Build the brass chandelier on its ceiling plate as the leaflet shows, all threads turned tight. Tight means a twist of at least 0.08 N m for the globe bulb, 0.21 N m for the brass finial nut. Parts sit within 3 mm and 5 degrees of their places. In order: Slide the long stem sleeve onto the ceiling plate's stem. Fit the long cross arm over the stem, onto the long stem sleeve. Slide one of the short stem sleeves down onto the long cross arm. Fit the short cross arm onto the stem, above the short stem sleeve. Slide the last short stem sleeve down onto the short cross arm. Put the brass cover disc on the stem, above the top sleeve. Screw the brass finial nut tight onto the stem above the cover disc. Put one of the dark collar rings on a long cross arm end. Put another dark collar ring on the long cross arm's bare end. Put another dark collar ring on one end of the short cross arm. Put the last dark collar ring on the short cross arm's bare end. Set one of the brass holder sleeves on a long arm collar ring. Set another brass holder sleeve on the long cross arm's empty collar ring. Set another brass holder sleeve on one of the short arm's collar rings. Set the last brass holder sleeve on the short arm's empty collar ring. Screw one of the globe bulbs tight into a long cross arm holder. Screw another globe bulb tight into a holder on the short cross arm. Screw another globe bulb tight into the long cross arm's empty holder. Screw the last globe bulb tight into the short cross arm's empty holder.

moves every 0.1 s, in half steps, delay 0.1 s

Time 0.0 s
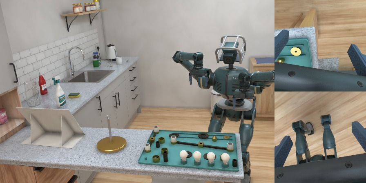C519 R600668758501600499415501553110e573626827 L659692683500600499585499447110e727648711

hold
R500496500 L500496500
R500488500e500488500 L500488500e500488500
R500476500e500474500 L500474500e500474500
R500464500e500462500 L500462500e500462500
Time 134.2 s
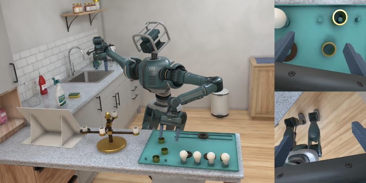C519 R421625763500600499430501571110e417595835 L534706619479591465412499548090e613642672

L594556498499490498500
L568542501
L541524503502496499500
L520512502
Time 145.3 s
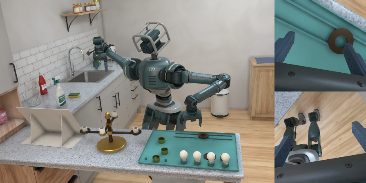C519 R421625763500600499430501571110e417596834 L578712673509594534599495486090e630643701

L558520507510524502500e508500525
L530512501504512499500e505502512
L513506500e500496500
L504502499500502500500
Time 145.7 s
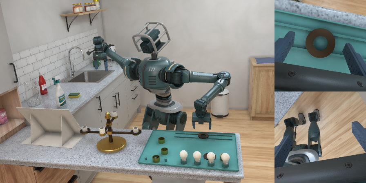C519 R421625764500600499430501571110e417596834 L588716674513591539595500470090e631643704

hold
L500500500
hold
L500506500
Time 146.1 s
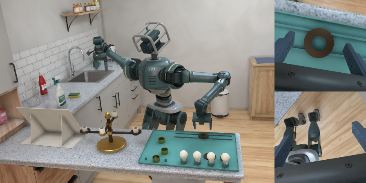C519 R421625763500600499430501571110e417596834 L589716674512591538595500469090e631642705

L503524500
L506542501
L504550499
L502544499e493508482
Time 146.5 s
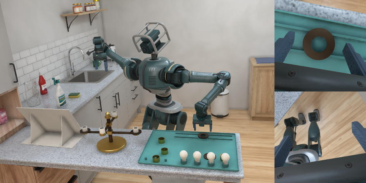C519 R421625763500600499430501571110e417596834 L589722674513591539595500469090e630642702

L502532499e494508487
L500518500e496504493
L500508500e499504498
L500502500
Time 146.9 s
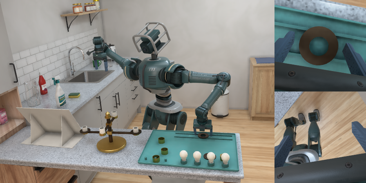C519 R421625763500600499430501571110e417596834 L589728674513591539595500469090e629643700

hold
L500500500500500500470
hold
hold
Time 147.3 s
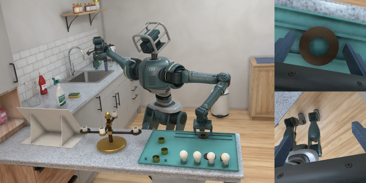C519 R421625763500600499430501571110e417596834 L589728674513591539595500469080e629644700

hold
hold
hold
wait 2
L498472501500498500500
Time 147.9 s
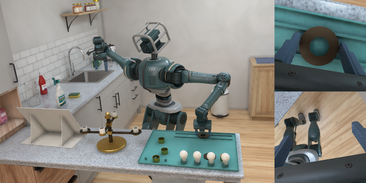C519 R421625763500600499430501571110e417596834 L589728674513591539595500469070e629644700

L490444503500496500500
L455426508502486499500e501502504
L417422516502474499500e496506485
L393424518502466499500e488512466
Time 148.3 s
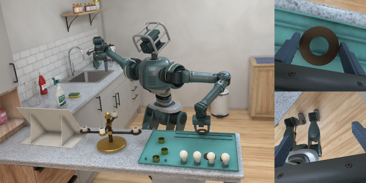C519 R421625764500600499430501571110e417596834 L583716675510591539597500476070e630643701

L386428521502460499500
L380432521501454502500
L377436523501450502500
L374438520501446502500e467502434
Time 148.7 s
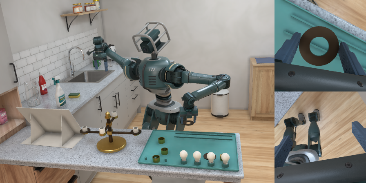C519 R421625763500600499430501571110e417596834 L559702679498592540600499506070e625644690

L372442520500442500500
L372444520500440500500
L372446520501438502500
L369450520501436502500
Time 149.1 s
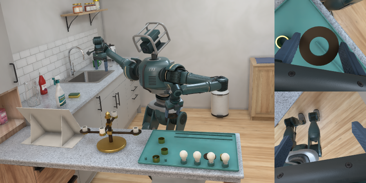C519 R421625763500600499430501571110e417596834 L533690683483592535589499546070e615641674

L369452520501436502500
L367456518501436502500
L366458517500436503500e378448427
L366462517498438501500e364440436
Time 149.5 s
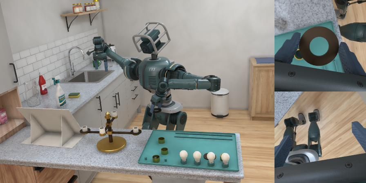C519 R421625763500600499430501571110e417596834 L506680687469592524559499581070e593632657

L366468517498440501500e351436451
L365474518501442502500e345438469
L363480519501444502500
L363490519498448501500
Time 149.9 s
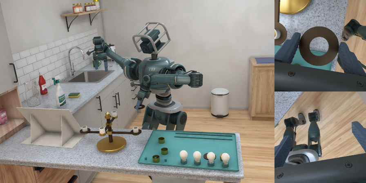C519 R421625763500600499430501571110e417596834 L478674690462592509521499598070e561619650

L366502520498454501500
L372516520500458503500
L382528517500464503500
L411530514498474501500e406500533
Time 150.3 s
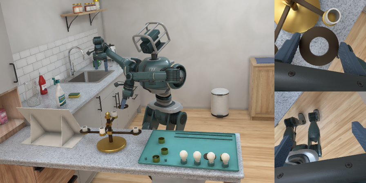C519 R421625763500600499430501571110e417596834 L451675694461592496488500599070e531615655

L442524509498484501500e442500524
L470514504
L487508500
hold
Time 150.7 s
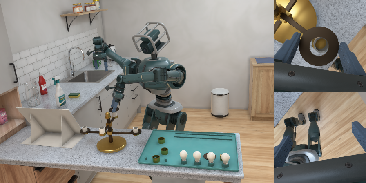C519 R421625764500600499430501571110e417596834 L440679696461592491479500598070e522616658

L497500500
L498500501500498500500
hold
hold
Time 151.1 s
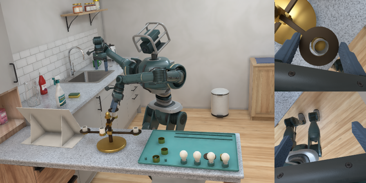C519 R421625763500600499430501571110e417596834 L440680696461592491478500598070e522616659

hold
L500502500
L503504503
L502508506
L502510506
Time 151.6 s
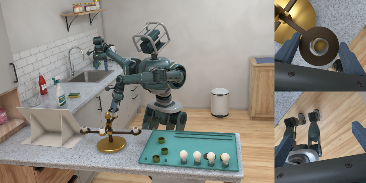C519 R421625763500600499430501571110e417596834 L440680696461592491478500598070e522616659

L501510504
L501510504
L500508503
L500508500
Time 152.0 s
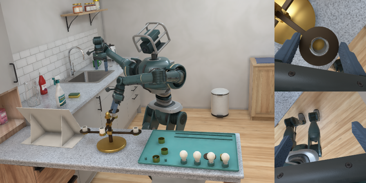C519 R421625763500600499430501571110e417596834 L440683697461592491478500598070e521617659

L500506500
L500506500
L500508500
L500510500
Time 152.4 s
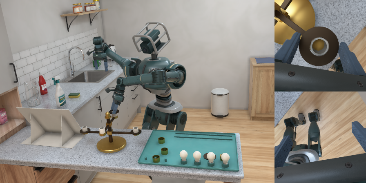C519 R421625763500600499430501571110e417596834 L440684697461592491478500598070e521618659

L500510500
L500510500
L500510500
L500510500
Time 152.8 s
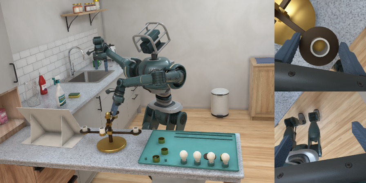C519 R421625763500600499430501571110e417596834 L440686697461592491478500598070e520619658

L500510500
L500512500
L500512500
L500512500
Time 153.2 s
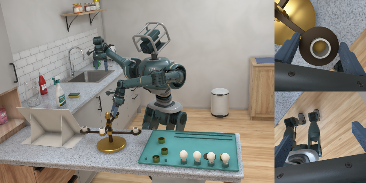C519 R421625763500600499430501571110e417596834 L440689697461592491478500598070e520620658

L500510500
L500510500
L500508500
hold
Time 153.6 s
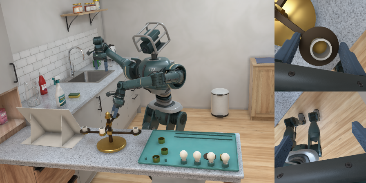C519 R421625763500600499430501571110e417596834 L440691697461592491478500598070e520621658

hold
L500502500502500499515
hold
hold
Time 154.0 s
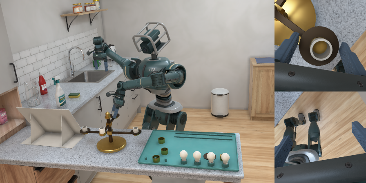C519 R421625763500600499430501571110e417596834 L440691697461592491478500598084e520622658

hold
L508488501
L520466499
L546450490500494500500
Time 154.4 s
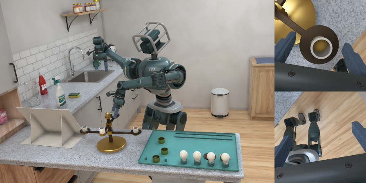C519 R420625763500600499430501571110e417596834 L442688697461592492478500598085e522620658

L579446474503486497500e576462479
L602456457503480495500
L615474444505474493500
L617496438505470493504
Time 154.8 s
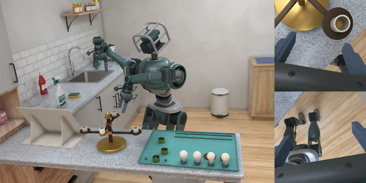C519 R421625764500600499430501571110e417596834 L462679689464593489465498594085e541615652

L617512432504468492500
L615524432504466492500e620522492
L613530430504462492500e622528501
L612536429502460493500e620540510
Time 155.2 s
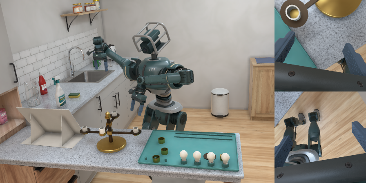C519 R421625763500600499430501571110e417596834 L486683675472595484443497582089e567620650

L611540427502458493500e622548519
L609542428501458494500e618552530
L609544428501458494500e614554541
L609546428498456494500
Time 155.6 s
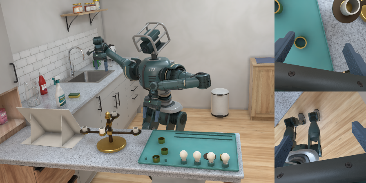C519 R421625763500600499430501571110e417596834 L508691661481596478422498562089e592631656

L608548427496456495500
L607548428496456495500
L607548428496456498500
L605546426494458499500
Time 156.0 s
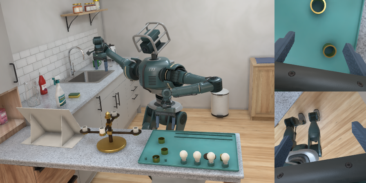C519 R421625763500600499430501571110e417596834 L531701646491595472406501534089e610640669

L607546428493460498500e554532562
L605546426493462498500e543530555
L604544428493462501500
L605540426493466501500
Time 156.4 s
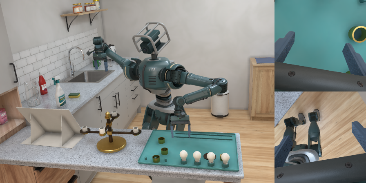C519 R421625763500600499430501571110e417596834 L553711630500594466400502506089e620646681

L607538428493468501500e522510536
L605532429491472502500e515516531
L602526432491476502500e512512524
L587518442493480501500e507508515
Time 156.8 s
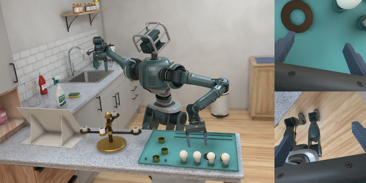C519 R421625763500600499430501571110e417596834 L575718616506592462401500486089e623649688

L562510459496486501500
L537502475497494500500
L518500488
L506500495
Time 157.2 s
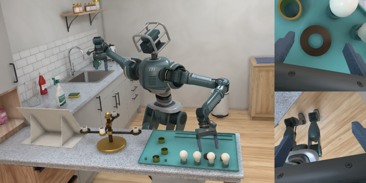C519 R421625763500600499430501571110e417596834 L585719610508592461402500480089e624649689

L502500499500498500500
hold
hold
L502520499
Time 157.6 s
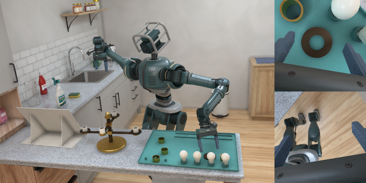C519 R421625763500600499430501571110e417596834 L585719609509592461402500479089e624649689

L503540497
L503546497499500498500
L502538499e492482481
L501528502e494484487
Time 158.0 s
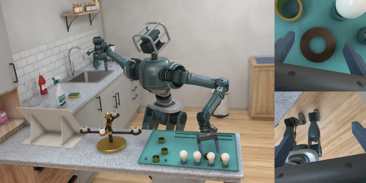C519 R421625763500600499430501571110e417596834 L586727609509591460402501479089e622647685

L500518503e495490491
L499508498e498490494
hold
hold
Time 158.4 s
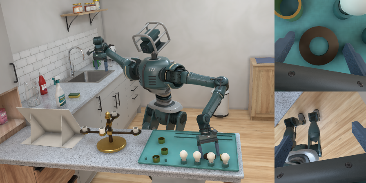C519 R420625764500600499430501571110e417596834 L585730609509591460402501479089e621645684

L500502500500500500470
hold
hold
hold
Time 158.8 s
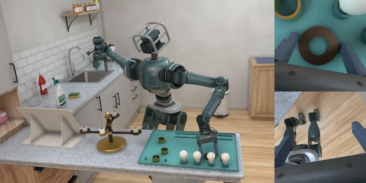C519 R421625764500600499430501571110e417596834 L585730609509591460402501479070e621645684

hold
hold
hold
L502502499500500500493
L502502499500500500504
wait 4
L496474501
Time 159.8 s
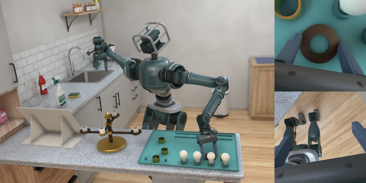C519 R421625764500600499430501571110e417596834 L585730609509591460402501479065e621645684

L484446503501502502500
L464414506501508502500
L447398508500510500500e505504509
L428394510500512500500
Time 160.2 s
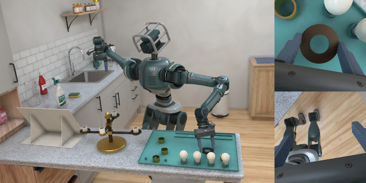C519 R421625764500600499430501571110e417596834 L579714610507591460401500483065e623645687

L414400511500514500500
L402410516500516500500
L393418518500518500500
L387428517500518500500
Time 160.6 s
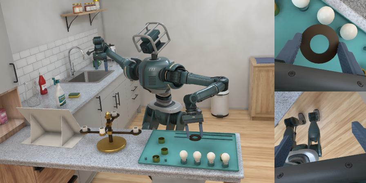C519 R421625763500600499430501571110e417596834 L559694613502591459400500494065e619643679

L383438518500518500500
L379446519500520500500
L374452520500520500500
L372460520501520502500
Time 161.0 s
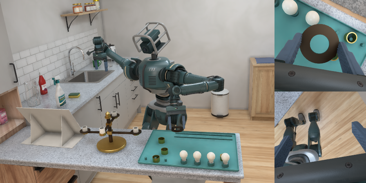C519 R421625763500600499430501571110e417596834 L534682617497591459400500508065e606637665

L370464521501522502500e411458442
L370470521500522500500e404460447
L370474521500520500500e397464453
L368484523501520502500e394466463
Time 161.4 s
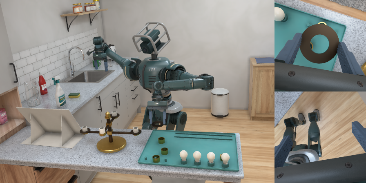C519 R421625764500600499430501571110e417596834 L506676622491592461403501523065e585629653

L367484521500522503500
L368488523498520501500
L367492524500520500500
L367498524500520500500
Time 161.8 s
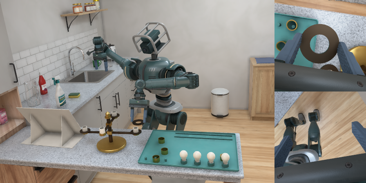C519 R421625763500600499430501571110e417596834 L478673626486592462407500537065e561624649

L366500522500518503500
L367506521500516503500
L370512521500514503500
L373518522498514501500e386508531
